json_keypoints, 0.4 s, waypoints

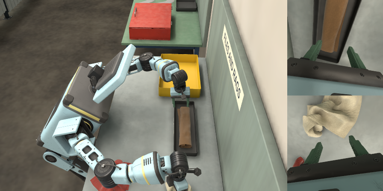R 591 -488 123, 0 -1 -100, 41 -91 1, 73. L 615 96 111, 10 0 -99, -99 -1 -10, 70. Base. Camera 540 -1173 1276, -9 75 -65, 100 10 -3
{"right": {"points": [591.7, -487.0, 242.8, 572.1, -445.4, 122.5, 610.6, -530.5, 123.1]}, "left": {"points": [602.4, 96.1, 230.2, 569.8, 95.5, 106.2, 659.6, 96.3, 115.4]}, "base": [0.0, 0.0, 0.000]}

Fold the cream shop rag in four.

{"right": {"points": [588.3, -502.7, 218.4, 563.4, -475.2, 98.2, 612.7, -532.2, 98.6]}, "left": {"points": [602.7, 96.1, 230.0, 570.1, 95.6, 106.1, 659.9, 96.3, 115.3]}, "base": [0.6, 0.0, 0.000]}
